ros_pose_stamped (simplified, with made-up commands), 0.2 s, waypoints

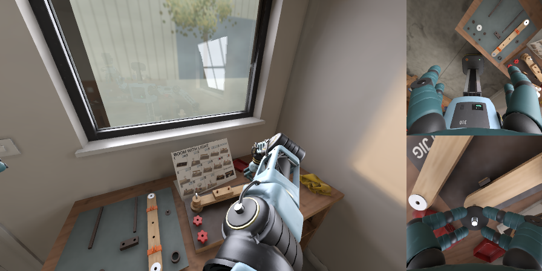R 101 -771 923, 0 0 -100, 96 27 0, 21, tips 18 -18 109, 19 20 110, -19 19 109, -19 -17 109. L 447 -21 1403, 0 0 -100, 0 -100 0, 112, tips 19 66 131, 19 -66 131, -19 -66 131, -19 66 131. Base. Camera 94 -86 1524, 41 -80 -44, -89 -46 0
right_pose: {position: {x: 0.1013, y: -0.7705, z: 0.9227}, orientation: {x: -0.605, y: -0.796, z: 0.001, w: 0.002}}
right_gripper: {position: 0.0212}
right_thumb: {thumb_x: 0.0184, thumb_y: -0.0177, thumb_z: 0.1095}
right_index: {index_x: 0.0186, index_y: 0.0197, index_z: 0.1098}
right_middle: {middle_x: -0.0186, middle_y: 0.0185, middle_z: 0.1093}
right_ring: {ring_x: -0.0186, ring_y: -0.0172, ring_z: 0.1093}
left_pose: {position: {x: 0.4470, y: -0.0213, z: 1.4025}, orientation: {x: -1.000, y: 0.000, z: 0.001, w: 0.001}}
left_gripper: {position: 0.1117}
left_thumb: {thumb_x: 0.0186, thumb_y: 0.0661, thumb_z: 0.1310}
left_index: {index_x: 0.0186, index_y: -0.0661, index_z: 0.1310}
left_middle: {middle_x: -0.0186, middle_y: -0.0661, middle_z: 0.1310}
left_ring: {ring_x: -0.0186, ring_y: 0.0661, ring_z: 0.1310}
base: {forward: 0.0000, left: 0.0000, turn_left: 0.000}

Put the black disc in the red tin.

right_pose: {position: {x: 0.1018, y: -0.7711, z: 0.9646}, orientation: {x: -0.605, y: -0.796, z: 0.000, w: 0.002}}
right_gripper: {position: 0.0067}
right_thumb: {thumb_x: 0.0183, thumb_y: -0.0118, thumb_z: 0.1056}
right_index: {index_x: 0.0186, index_y: 0.0107, index_z: 0.1048}
right_middle: {middle_x: -0.0186, middle_y: 0.0114, middle_z: 0.1052}
right_ring: {ring_x: -0.0186, ring_y: -0.0112, ring_z: 0.1053}
left_pose: {position: {x: 0.4471, y: -0.0214, z: 1.4023}, orientation: {x: -1.000, y: 0.000, z: 0.001, w: 0.001}}
base: {forward: 0.0001, left: 0.0001, turn_left: 0.001}
